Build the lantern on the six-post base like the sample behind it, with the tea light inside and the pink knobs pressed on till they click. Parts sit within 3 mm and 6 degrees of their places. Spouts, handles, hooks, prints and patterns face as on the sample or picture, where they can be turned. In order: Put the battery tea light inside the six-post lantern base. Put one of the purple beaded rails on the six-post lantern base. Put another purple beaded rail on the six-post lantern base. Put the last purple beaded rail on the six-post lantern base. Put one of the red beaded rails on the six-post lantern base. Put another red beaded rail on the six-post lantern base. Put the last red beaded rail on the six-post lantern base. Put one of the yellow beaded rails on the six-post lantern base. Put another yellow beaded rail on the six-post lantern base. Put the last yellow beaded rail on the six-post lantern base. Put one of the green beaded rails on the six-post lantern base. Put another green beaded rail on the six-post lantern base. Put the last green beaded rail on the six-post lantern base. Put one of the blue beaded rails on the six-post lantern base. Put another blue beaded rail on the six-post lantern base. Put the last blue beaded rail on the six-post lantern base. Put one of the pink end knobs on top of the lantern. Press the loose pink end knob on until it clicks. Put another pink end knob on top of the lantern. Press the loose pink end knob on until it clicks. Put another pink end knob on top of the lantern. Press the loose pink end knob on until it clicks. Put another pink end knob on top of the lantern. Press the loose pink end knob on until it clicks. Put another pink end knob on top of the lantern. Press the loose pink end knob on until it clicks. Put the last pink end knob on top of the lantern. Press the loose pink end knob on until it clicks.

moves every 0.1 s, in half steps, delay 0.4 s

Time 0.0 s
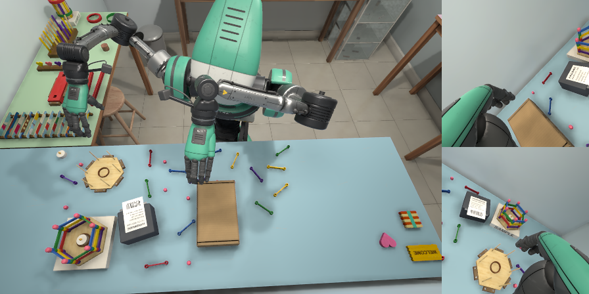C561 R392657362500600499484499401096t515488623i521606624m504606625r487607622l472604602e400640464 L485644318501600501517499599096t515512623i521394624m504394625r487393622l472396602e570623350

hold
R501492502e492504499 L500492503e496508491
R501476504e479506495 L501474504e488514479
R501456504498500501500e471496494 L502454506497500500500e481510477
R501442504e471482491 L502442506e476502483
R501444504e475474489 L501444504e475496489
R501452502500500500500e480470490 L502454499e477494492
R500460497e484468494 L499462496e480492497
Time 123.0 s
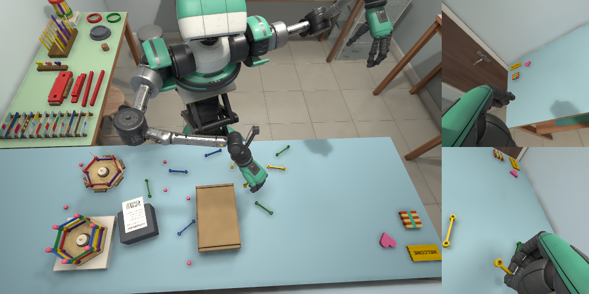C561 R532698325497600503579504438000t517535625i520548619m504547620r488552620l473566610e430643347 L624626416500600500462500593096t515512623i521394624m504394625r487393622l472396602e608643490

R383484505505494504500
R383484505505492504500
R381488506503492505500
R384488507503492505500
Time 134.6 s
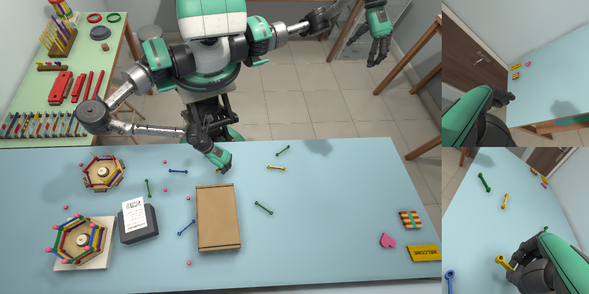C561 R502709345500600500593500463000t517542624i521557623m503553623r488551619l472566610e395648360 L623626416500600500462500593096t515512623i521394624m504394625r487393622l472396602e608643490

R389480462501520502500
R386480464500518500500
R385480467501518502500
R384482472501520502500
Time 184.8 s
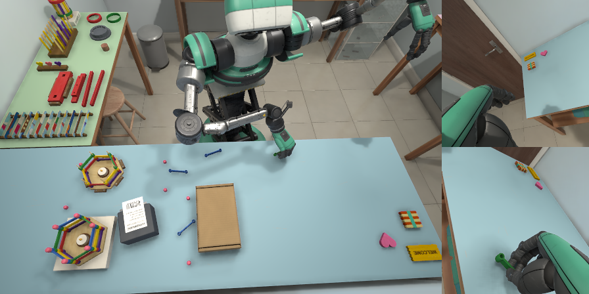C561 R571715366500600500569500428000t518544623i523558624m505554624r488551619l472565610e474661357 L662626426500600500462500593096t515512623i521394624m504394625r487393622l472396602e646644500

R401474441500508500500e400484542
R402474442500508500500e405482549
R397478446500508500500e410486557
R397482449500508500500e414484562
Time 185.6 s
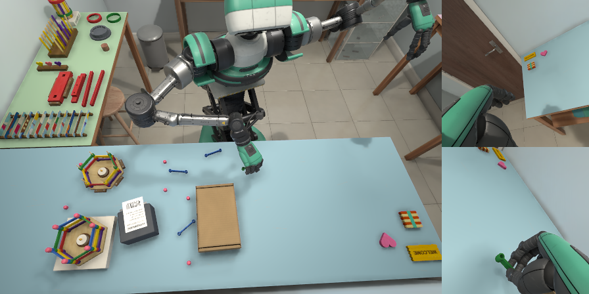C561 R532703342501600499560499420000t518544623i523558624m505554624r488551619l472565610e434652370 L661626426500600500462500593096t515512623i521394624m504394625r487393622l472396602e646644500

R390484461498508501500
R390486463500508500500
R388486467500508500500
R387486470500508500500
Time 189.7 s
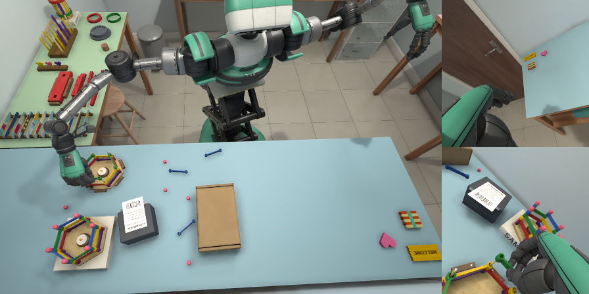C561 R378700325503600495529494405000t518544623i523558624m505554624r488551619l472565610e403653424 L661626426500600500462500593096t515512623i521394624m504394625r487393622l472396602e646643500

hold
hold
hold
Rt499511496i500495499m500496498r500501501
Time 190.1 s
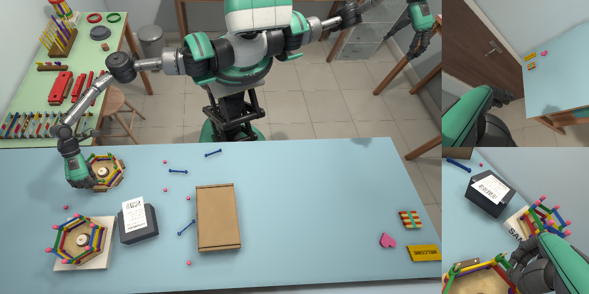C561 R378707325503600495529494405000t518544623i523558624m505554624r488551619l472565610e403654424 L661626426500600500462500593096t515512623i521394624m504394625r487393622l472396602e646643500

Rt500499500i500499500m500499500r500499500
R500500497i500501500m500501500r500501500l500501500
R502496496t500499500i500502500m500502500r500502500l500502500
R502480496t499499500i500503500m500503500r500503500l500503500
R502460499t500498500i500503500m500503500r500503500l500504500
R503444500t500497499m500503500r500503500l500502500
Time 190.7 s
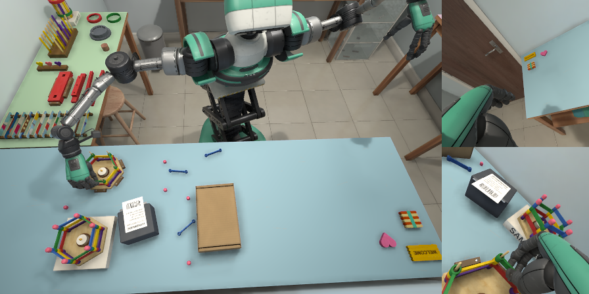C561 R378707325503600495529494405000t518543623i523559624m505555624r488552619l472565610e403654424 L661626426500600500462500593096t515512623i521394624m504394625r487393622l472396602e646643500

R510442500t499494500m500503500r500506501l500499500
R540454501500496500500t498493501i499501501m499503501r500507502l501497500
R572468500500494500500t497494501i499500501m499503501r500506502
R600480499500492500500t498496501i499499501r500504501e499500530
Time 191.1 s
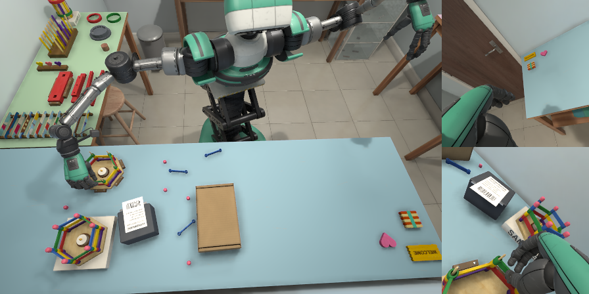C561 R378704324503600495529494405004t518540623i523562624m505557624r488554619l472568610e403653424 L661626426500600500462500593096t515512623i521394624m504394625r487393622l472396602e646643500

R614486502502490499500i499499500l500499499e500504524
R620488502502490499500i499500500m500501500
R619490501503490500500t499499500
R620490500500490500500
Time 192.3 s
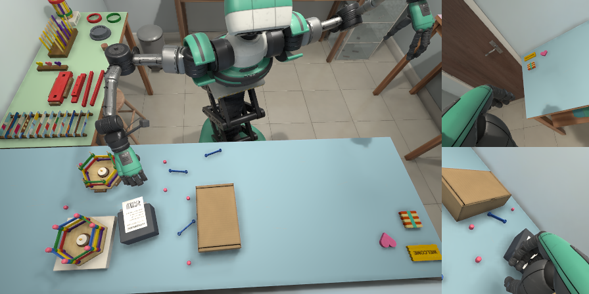C561 R433691325502600497544496410017t515531624i521563625m504563625r488563621l472566609e403649429 L661626426500600500462500593096t515512623i521394624m504394625r487393622l472396602e646644500

R619498501502490499500
R619498501500490500500
R620500502500490500500
R619498501500490500500
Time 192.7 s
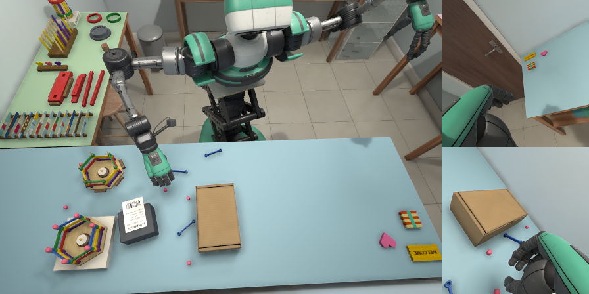C561 R457690325502600497550497413017t515531624i521563625m504563625r488563621l472566609e403648421 L661626426500600500462500593096t515512623i521394624m504394625r487393622l472396602e646644500

R620500500501490502500
R619500501501490502500
R620502502500490500500e556504410
R620504502500490500500e561500414
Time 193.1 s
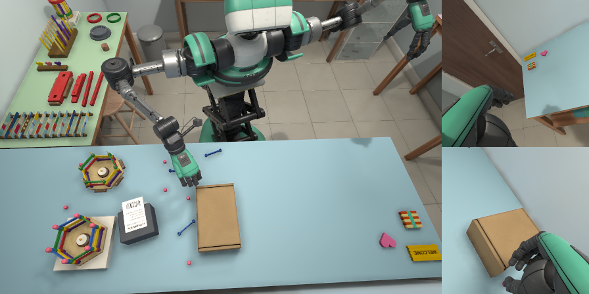C561 R481690325502600498556498417017t515531624i521563625m504563625r488563621l472566609e407647406 L661626426500600500462500593096t515512623i521394624m504394625r487393622l472396602e646644500

R619502501500490500500
R619506501500490500500
R618506499500490500500
R607510502500492500500
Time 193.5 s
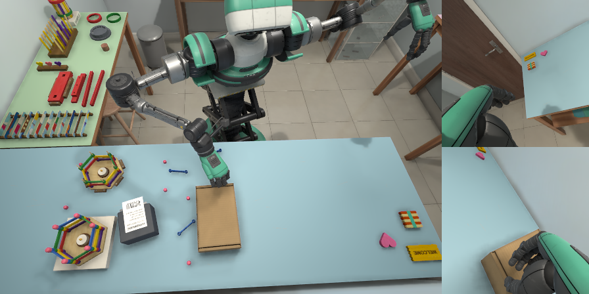C561 R505690325501600500561499421017t515531624i521563625m504563625r488563621l472566609e416649387 L661626426500600500462500593096t515512623i521394624m504394625r487393622l472396602e646643500

R594510501500492500500
R570512501
R546514502499496498500e536500482
R520510500
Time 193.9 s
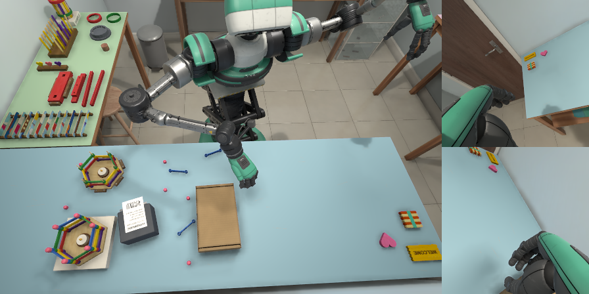C561 R529691325500600500567500426017t515531624i521563625m504563625r488563621l472566609e432649371 L661626426500600500462500593096t515512623i521394624m504394625r487393622l472396602e646644499

hold
R498500501500500500500
hold
hold
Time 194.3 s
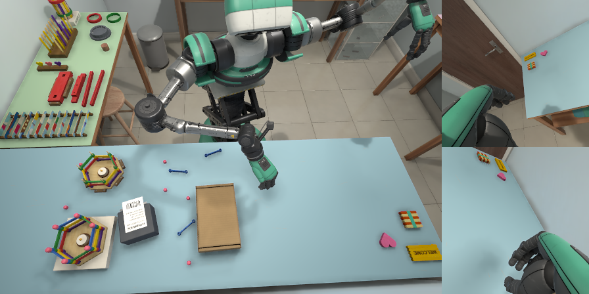C561 R545694326500600500570500428017t515531624i521563625m504563625r488563621l472566609e444650363 L662626426500600500462500593096t515512623i521394624m504394625r487393622l472396602e646644500

B500500497
B500501489
B500502476
B500504462
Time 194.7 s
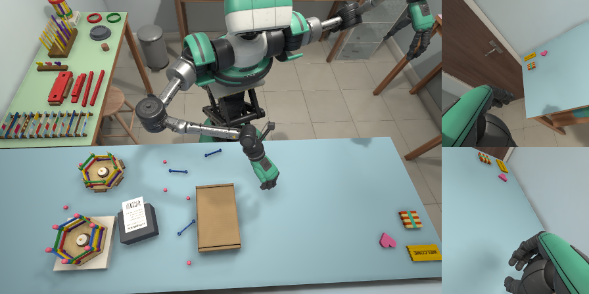C561 R545694326500600500570500429017t515531624i521563625m504563625r488563621l472566609e445650363 L661626426500600500462500593096t515512623i521394624m504394625r487393622l472396602e646644500

B500504450
B501505439
B501506431
B501507424
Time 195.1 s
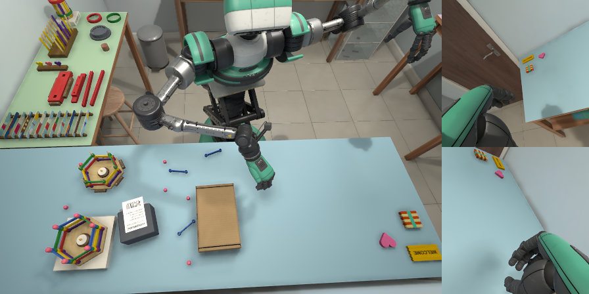C561 R540694325500600500567500426017t515531624i521563625m504563625r488563621l472566609e442650366 L660626420500600500466500594096t515512623i521394624m504394625r487393622l472396602e647644496

B501507419
B501507417
B501507417
B500506419
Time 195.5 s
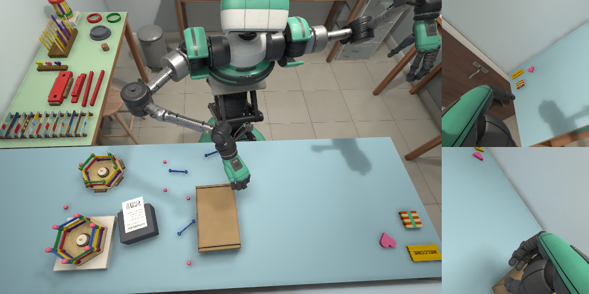C561 R517694324500600500553500415017t515531624i521563625m504563625r488563621l472566609e429650380 L652626397500600500483500599096t515512623i521394624m504394625r487393622l472396602e653644476

B501506423
B500506431
B501505440
B500504450
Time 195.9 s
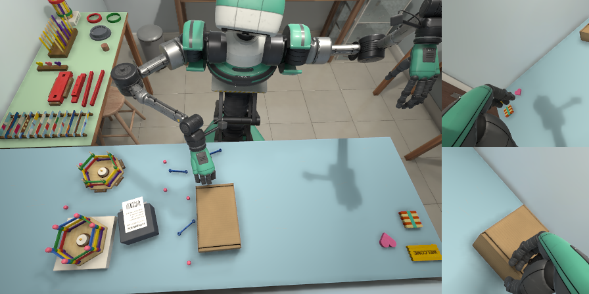C561 R488694330500600500532500405017t515531624i521563625m504563625r488563621l472566609e415650404 L636626370500600500506500600096t515512623i521394624m504394625r487393622l472396602e654644446

B501503462
B500502475
B500501488
hold
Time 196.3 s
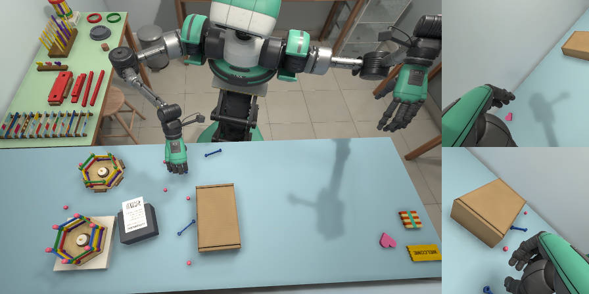C561 R465694339500600500514500401017t515531624i521563625m504563625r488563621l472566609e407650427 L618626351500600500525500597096t515512623i521394624m504394625r487393622l472396602e650644421

hold
hold
hold
hold
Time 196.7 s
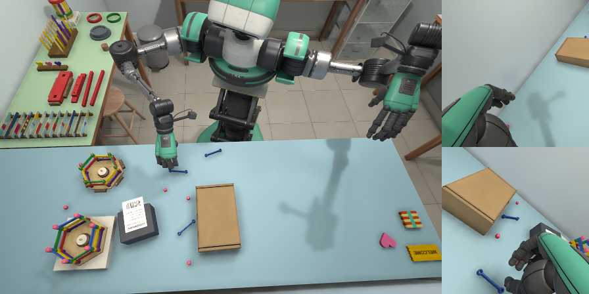C561 R458694343500600500508500400017t515531624i521563625m504563625r488563621l472566609e405650436 L611626345500600500531500595096t515512623i521394624m504394625r487393622l472396602e647644411

R500518500
R500538497
R500564497
R500574497
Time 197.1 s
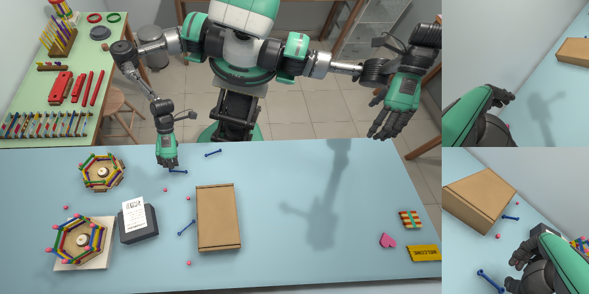C561 R458694343500600500508500400017t515531624i521563625m504563625r488563621l472566609e405650436 L612626345500600500531500595096t515512623i521394624m504394625r487393622l472396602e647644411

R500574500
R500560500
R500540503
R501524502
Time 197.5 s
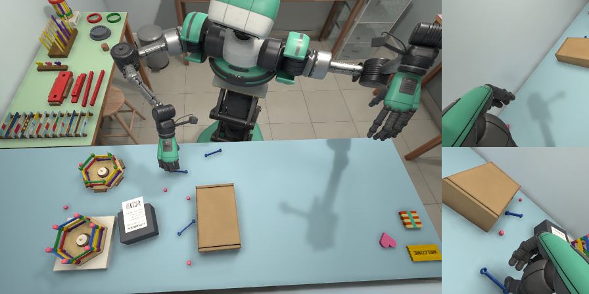C561 R458703342500600500508500400017t515531624i521563625m504563625r488563621l472566609e406652436 L612626345500600500531500595096t515512623i521394624m504394625r487393622l472396602e647644411

R500510500
hold
hold
hold
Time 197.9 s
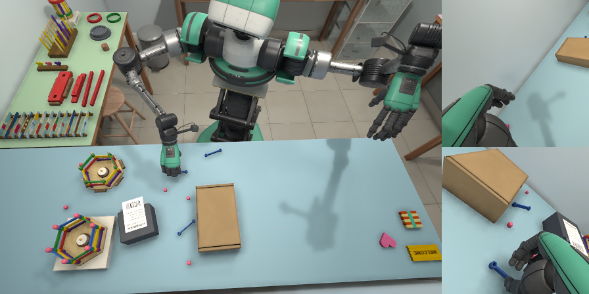C561 R458714342500600500508500400017t515531624i521563625m504563625r488563621l472566609e406657436 L612626345500600500531500595096t515512623i521394624m504394625r487393622l472396602e647644411

R498508501
R498518501e500498497
R497526500
R499524498
R500518500
R501512502
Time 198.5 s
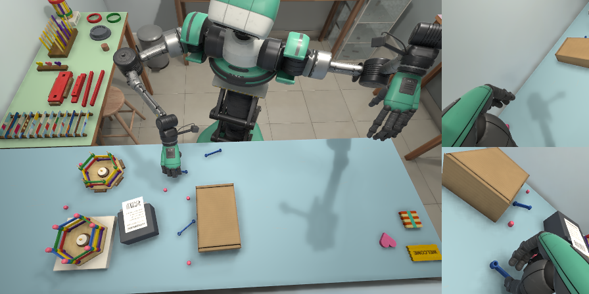C561 R458715342500600500508500400017t515531624i521563625m504563625r488563621l472566609e406658436 L612626345500600500531500595096t515512623i521394624m504394625r487393622l472396602e647644411

hold
hold
hold
Rt501507500i500496500m499495500r499496501
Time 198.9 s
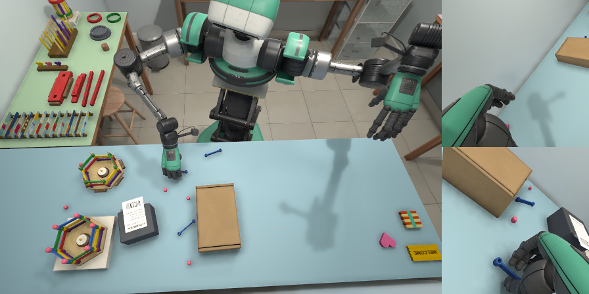C561 R458720342500600500508500400017t515531624i521563625m504563625r488563621l472566609e406659435 L612626345500600500531500595096t515512623i521394624m504394625r487393622l472396602e647644411

Rt502513498i500491497m500494499r500495500
Rt502514498i500491497m500493499r500495500
Rt502513497i500491497m500493498r501493499
Rt502514495i500491496m500493497r501494499
Rt502519492m500492496
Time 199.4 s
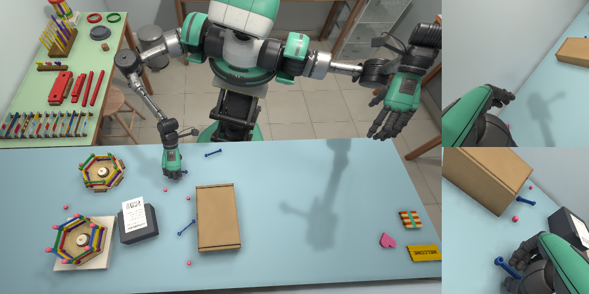C561 R458721342500600500508500400015t515532624i521562625m504562625r487562621l472566609e406659435 L612626345500600500531500595096t515512623i521394624m504394625r487393622l472396602e647644411

Rt502521491m501491495
Rt501521490r500497498
Rt501522489
Rt500522489
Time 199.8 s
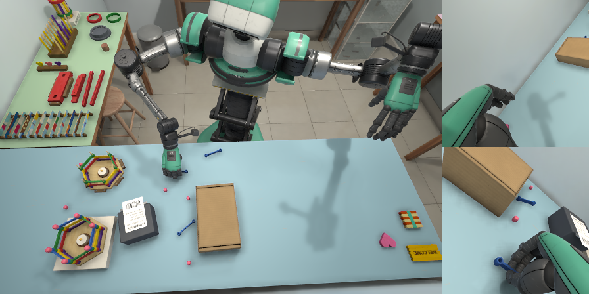C561 R458721342500600500508500400000t517541624i521556624m504555624r488555621l472566609e406659435 L612626345500600500531500595096t515512623i521394624m504394625r487393622l472396602e647644411

hold
hold
R488484501500498500500
R474466504
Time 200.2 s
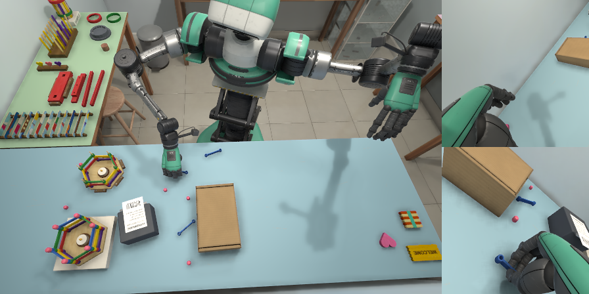C561 R458721342500600500508500400000t518543623i522557624m504554623r488552620l472566609e406659435 L612626345500600500531500595096t515512623i521394624m504394625r487393622l472396602e647644411

R449448507500496500500
R426444514500496500500
R407442515500494500500
R401446517499494498500
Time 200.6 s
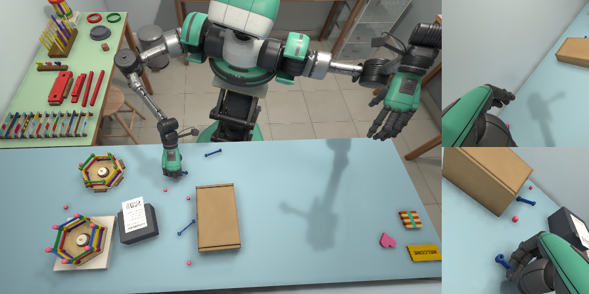C561 R458720342500600500508500400000t518543623i522557624m504554623r488552619l472566609e406659436 L612626345500600500531500595096t515512623i521394624m504394625r487393622l472396602e647644411

R400450515499494498500
R398454516499494498500
R398456516500494500500e492482540
R396460516500494500500
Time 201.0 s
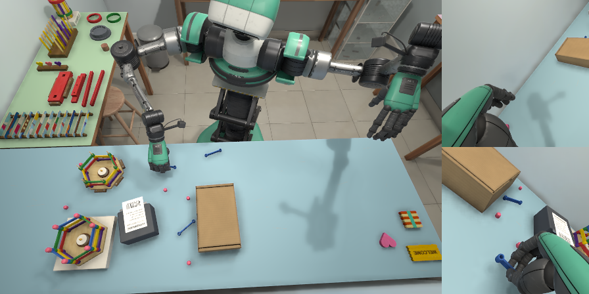C561 R444710345500600500511500401000t518543623i522558624m504554623r488552619l472566609e402655444 L612626345500600500531500595096t515512623i521394624m504394625r487393622l472396602e647644411

R396462516500494500500
R394468517500494497500
R394470517500492497500
R391474517500492500500
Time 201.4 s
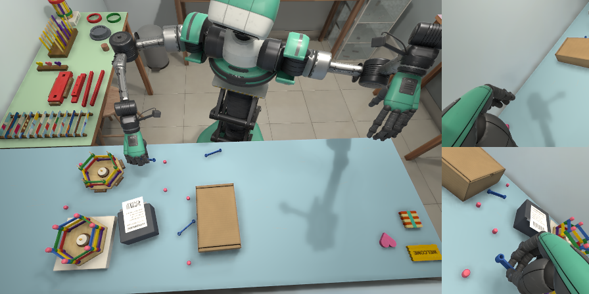C561 R424700348501600499516499401000t518543623i522558624m504554623r488552619l472566609e400652455 L612626345500600500531500595096t515512623i521394624m504394625r487393622l472396602e647644411

R392480518500492500500
R397488517500494500500
R410504515500494500500
R429516511e502498486
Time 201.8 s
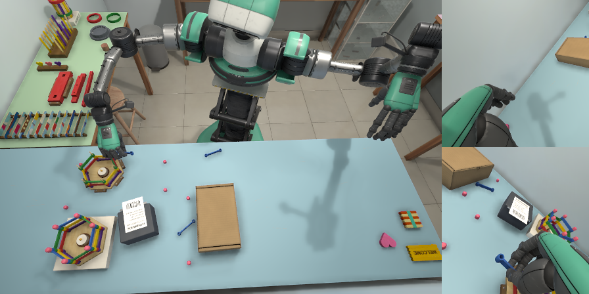C561 R403693351503600499520498402000t518543623i522558624m504554623r488552619l472566609e399650459 L612626345500600500531500595096t515512623i521394624m504394625r487393622l472396602e647644412

R457524506
R480522502498500501500
R496514501
hold
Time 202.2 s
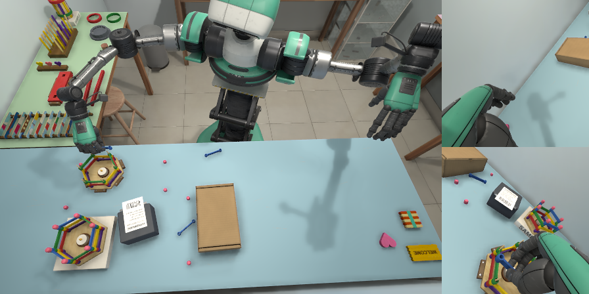C561 R382691355503600499524498403000t518543623i522558624m504554623r488552619l472566609e399651457 L612626345500600500531500595096t515512623i521394624m504394625r487393622l472396602e647643412

hold
hold
R500506500499498498500
R497510500499496496500
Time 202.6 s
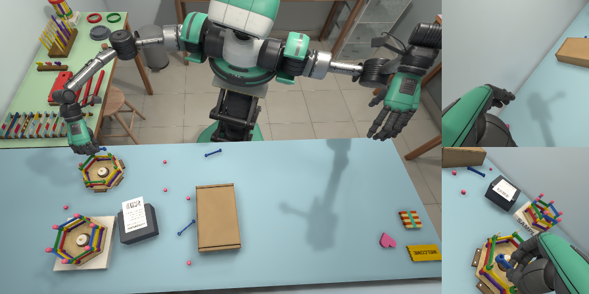C561 R376695355503600498525497403000t518543623i522558624m504554623r488552619l472566609e400651455 L612626345500600500531500595096t515512623i521394624m504394625r487393622l472396602e647644411

R497512500
R500510500499498498500
R503512500
R501514502
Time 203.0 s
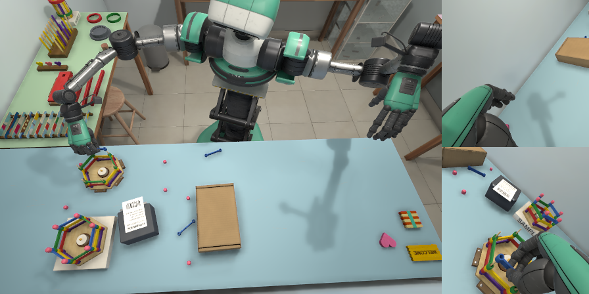C561 R377696355504600498526497404000t518543623i522558624m504554623r488552619l472566609e400651455 L612626345500600500531500595096t515512623i521394624m504394625r487393622l472396602e647644411

R500522500
R500530500
R500526500
R500514500
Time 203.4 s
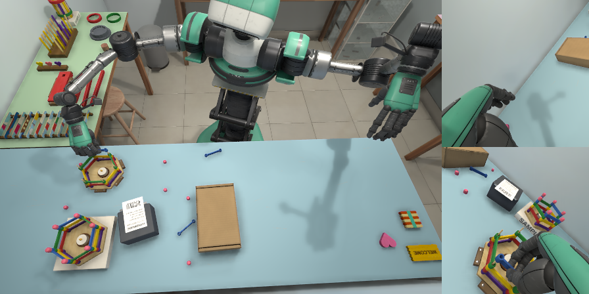C561 R376698355505600497527496404000t518543623i522558624m504554623r488552619l472566609e400652455 L612626345500600500531500595096t515512623i521394624m504394625r487393622l472396602e647644411

hold
hold
hold
R500500500t500511495i499495498m500498499r500501500
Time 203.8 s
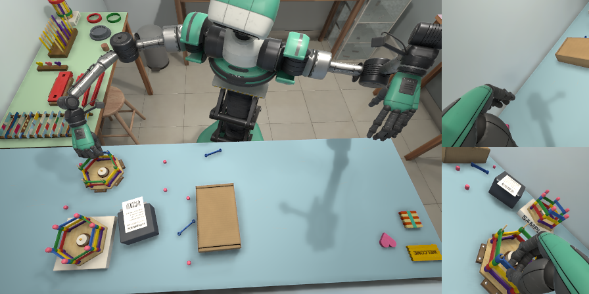C561 R376703355505600497527496404000t518543623i522558624m504554623r488552619l472566609e400654455 L612626345500600500531500595096t515512623i521394624m504394625r487393622l472396602e647644411

Rt499500500i500499500m500499500r500499500
R502500499t500499500i500501500m500501500r500501500l500501500
R500496497t500499500i500502500m500501500r500502500l500502500
R500480497t500499500i500502500m500502500r500503500l500503500
R502462499t500498500i500503500m500503500r500503500l500504500
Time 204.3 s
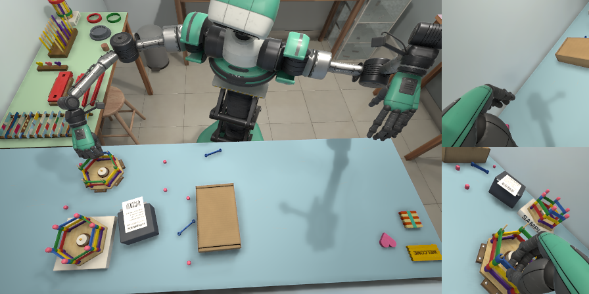C561 R376704355505600497527496404000t518543623i522558624m504555623r488552619l472566609e400654455 L612626345500600500531500595096t515512623i521394624m504394625r487393622l472396602e647644411

R516454501t500497500m500503500r500503500l500502500
R534458503500498500500t499495500m500503500r500505501l500499500
R566472507501496502500t498494501i500501501m500503501r500506501
R594484511501494502500t498494501i499500501m500503501r500506502l500497500
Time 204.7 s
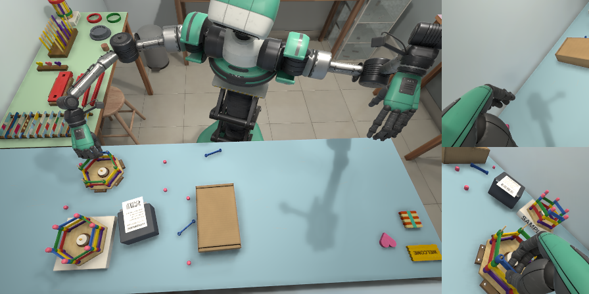C561 R376702355505600497527496404003t518540624i522560624m504556624r488554619l472568609e400654454 L612626345500600500531500595096t515512623i521394624m504394625r487393622l472396602e647644411

R614496512501492502500m500503501l500497500
R618502514500492500500t499497500
R620506512500492500500e498492521
R618508514502492499500i500501500r500501500
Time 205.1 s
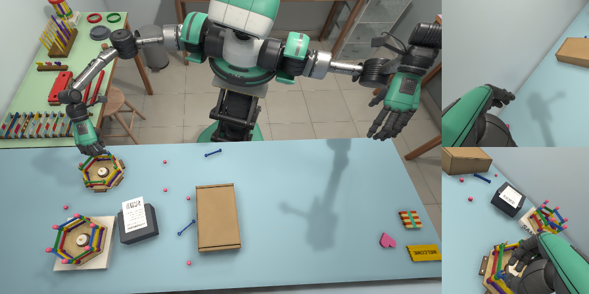C561 R386695356504600498529497404011t517535624i522563625m504560624r488560620l472568609e399652457 L612626345500600500531500595096t515512623i521394624m504394625r487393622l472396602e647644411

R619510511503492500500
R617514512503492500500
R619514511500492500500
R618516514500492500500
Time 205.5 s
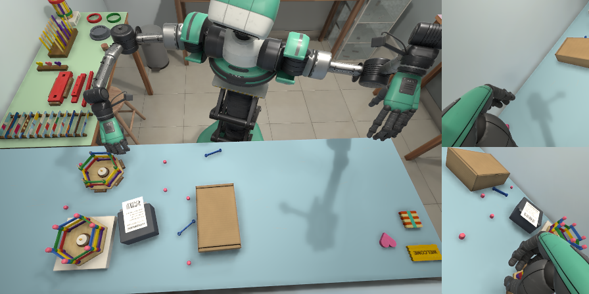C561 R409695358503600498534497406016t515531624i521562625m504562625r488563621l472565609e399651464 L612626345500600500531500595096t515512623i521394624m504394625r487393622l472396602e647644411

R618516514500492500500
R617518512501492502500
R616520510501492502500e504504458
R617522512501492502500e509502447
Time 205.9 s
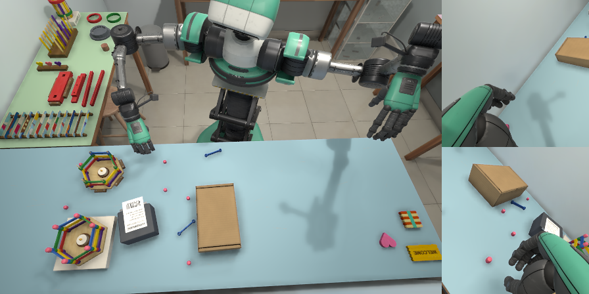C561 R433698360503600499539498408017t515531624i521563625m504562625r488563621l472565609e399651464 L612626345500600500531500595096t515512623i521394624m504394625r487393622l472396602e647644411

R617522512500492500500
R617526512500492500500
R614530512500492500500
R611530511500492500500
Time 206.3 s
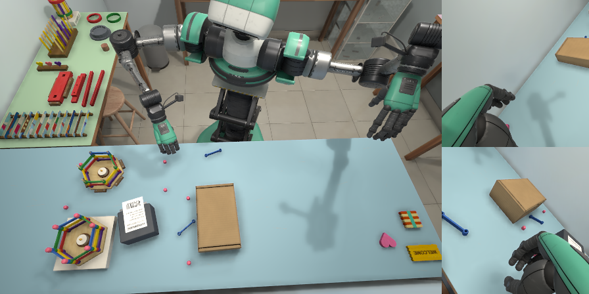C561 R456702363501600500544499410017t515531624i521563625m504562625r488563621l472565609e399652457 L612626345500600500531500595096t515512623i521394624m504394625r487393622l472396602e647644411

R600532512500494500500e530518429
R584532511500494500500
R556530506
R534526503498498501500
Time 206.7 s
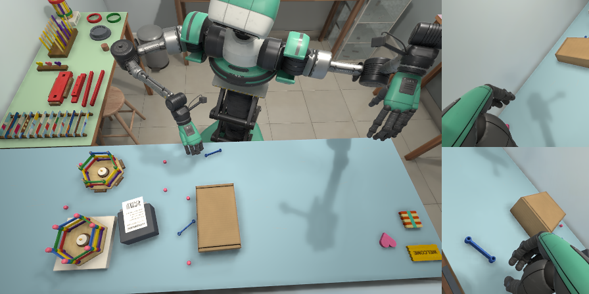C561 R480707365501600500549500413017t515531624i521563625m504562625r488563621l472565609e403655444 L612626345500600500531500595096t515512623i521394624m504394625r487393622l472396602e647643412

R514516502
R504506502500500500500
hold
hold
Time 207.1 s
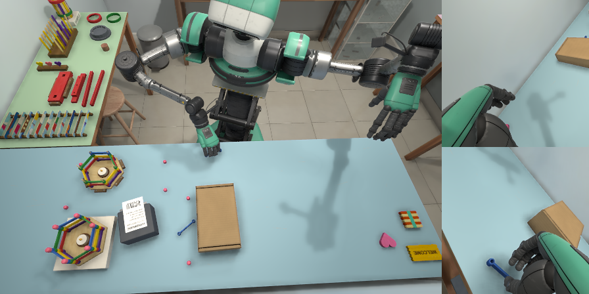C561 R495714366500600500552500414017t515531624i521563625m504562625r488563621l472565609e408659432 L612626345500600500531500595096t515512623i521394624m504394625r487393622l472396602e647644411

hold
R499508498
R500518497
R500526497
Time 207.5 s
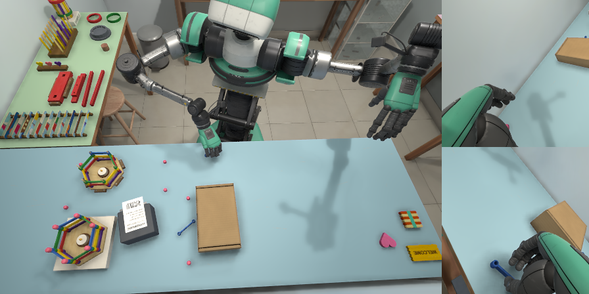C561 R496715367500600500552500414017t515531624i521563625m504562625r488563621l472565609e409660430 L612626345500600500531500595096t515512623i521394624m504394625r487393622l472396602e647644411

R500524497
R500518500
R500512500
hold
hold
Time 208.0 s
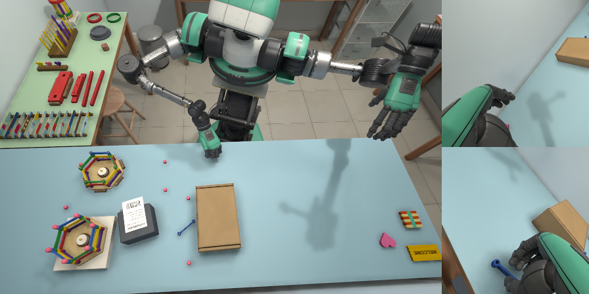C561 R496718366500600500552500414017t515531624i521563625m504562625r488563621l472565609e410662430 L612626345500600500531500595096t515512623i521394624m504394625r487393622l472396602e647644411

hold
Rt500506500i500496500m500495500r499495501
Rt501513498i500491497m500494499r499495500
Rt501513498i500491497m500493499r500494499
